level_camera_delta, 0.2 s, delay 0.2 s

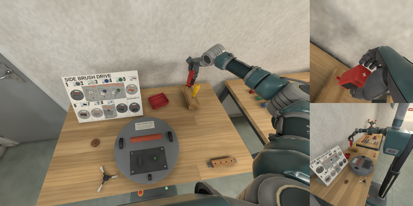R 235 495 591, 3 100 3, -15 -2 99, 59, tips 15 12 125, 21 85 125, 4 87 125, -12 87 122, -27 89 109. Base. Camera 1492, 0 81 59, 100 0 0

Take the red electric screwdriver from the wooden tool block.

R502541502501501500504t500496500i500501500m500498500l500500500 B500500500
